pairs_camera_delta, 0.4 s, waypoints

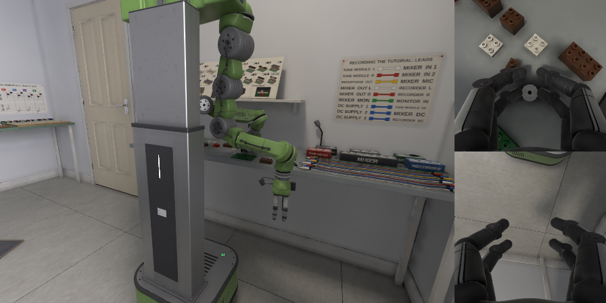R 214 249 867, -2 97 25, 23 -23 94, 60, tips 18 -38 147, 18 38 147, -18 38 147, -18 -38 147. L 135 -20 1335, -16 66 74, 97 -4 25, 13, tips 19 16 145, 18 -13 145, -18 -19 146, -18 19 146. Base. Camera 1107, 2 -97 -24

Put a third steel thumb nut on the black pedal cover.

R: position x=+0 y=+0 z=+0 thumb thumb_x=+0 thumb_y=+0 thumb_z=+0 index index_x=+0 index_y=+0 index_z=+0 middle middle_x=+0 middle_y=+0 middle_z=+0 ring ring_x=+0 ring_y=+0 ring_z=+0 | L: position x=+1 y=-28 z=-7 rotation rx=+0.1 ry=+0.0 rz=+0.0 grip=+5 thumb thumb_x=+0 thumb_y=+1 thumb_z=+1 index index_x=+0 index_y=-4 index_z=+1 middle middle_x=+0 middle_y=+2 middle_z=+1 ring ring_x=+0 ring_y=-1 ring_z=+1 | base forward=+0 left=+0 turn_left=+0.0
